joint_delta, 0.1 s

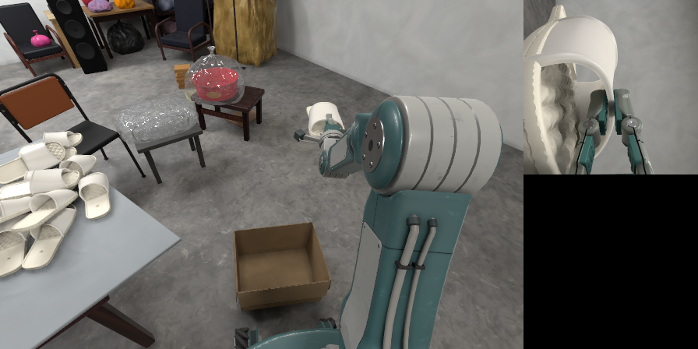R joints 11 23 118 1 -52 -90, 639 -123 1070, 98 -21 1, -1 -1 100, 5. Base. Head -6 46. Camera 22 146 1484, 69 -7 -72, -10 -99 0

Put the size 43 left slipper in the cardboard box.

R482508526500520501495 B500500500
